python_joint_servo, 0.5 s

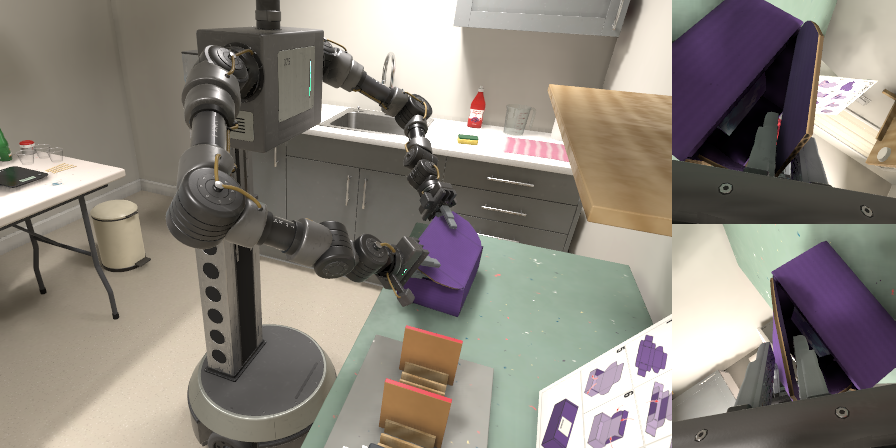R joints 50 58 -83 100 -4 6 -15, 570 -227 977, 54 74 -39, -43 -15 -89, 20. L joints 61 30 -103 97 10 -17 -9, 582 -1 977, 54 -77 -35, 40 -13 91, 13. Torso joints 853. Base. Camera 651 -1079 1491, -30 84 -45, 93 36 5
right.servo_j([0.869, 1.010, -1.449, 1.743, -0.065, 0.109, -0.261])
right.gripper.move(0.020)
left.servo_j([1.070, 0.531, -1.789, 1.697, 0.174, -0.288, -0.164])
left.gripper.move(0.013)
torso.move(0.853)
base.move(0.000, 0.000, 0.000)

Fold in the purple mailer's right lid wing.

right.servo_j([0.954, 0.996, -1.393, 1.693, -0.268, 0.188, 0.116])
right.gripper.move(0.012)
left.servo_j([1.200, 0.518, -1.701, 1.677, -0.173, -0.232, 0.309])
left.gripper.move(0.000)
